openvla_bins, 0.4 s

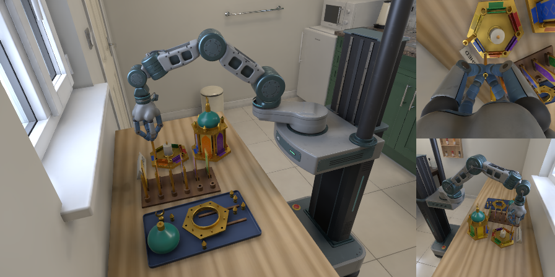R -238 -9 1127, 7 84 53, 47 45 -76, 2, tips 0 -10 156, 10 0 157, 0 11 157, -11 0 156. Base. Camera 730, -7 -84 -54

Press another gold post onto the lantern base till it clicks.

128 135 132 128 128 128 0 128 128 128 128 128 128 128 127 127 128 128 127 128 128 128
